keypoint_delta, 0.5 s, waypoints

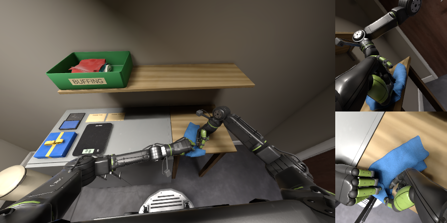R 180 601 280, -25 62 -75, -16 74 66, 13, tips 15 27 124, 15 67 125, 7 43 75, -10 40 66, -21 39 60. L 144 620 262, 65 73 21, -70 68 -21, 0, tips 21 -44 80, 17 -47 124, 6 -43 74, -10 -40 66, -22 -38 60. Base. Camera 1441, 0 75 67, 100 0 0

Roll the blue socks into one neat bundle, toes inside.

R510463461477550551486540572t501497500i500504500m500500500r500500500l500500500 L500502500499500500499500500t500499501i500502499m500500500r500500500l500500500 B500500500
